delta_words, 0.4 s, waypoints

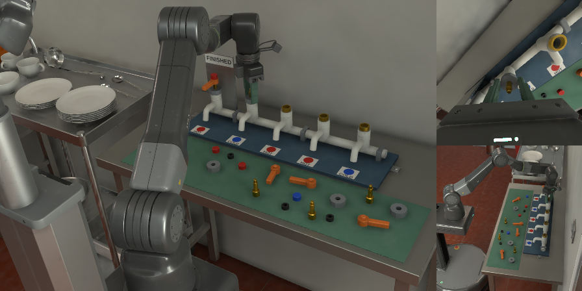R 30 783 1449, 0 100 0, 32 0 -95, 39. Base. Camera 894, -5 55 83, 100 9 0

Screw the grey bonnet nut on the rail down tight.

R right 0 tipaway 0 open 11 B500500500
